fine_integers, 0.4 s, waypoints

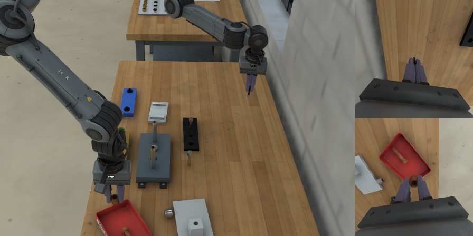R 387 -412 114, 0 0 -100, -72 -69 0, 23. L 360 281 142, 0 0 -100, -80 -60 0, 5. Base. Camera 991 -834 963, -53 59 -62, 73 68 2
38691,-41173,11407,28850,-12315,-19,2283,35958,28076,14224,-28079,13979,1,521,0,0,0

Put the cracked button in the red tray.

38773,-41148,6951,28850,-12331,33,17,35977,28067,14247,-28083,13979,-3,0,0,-2,2
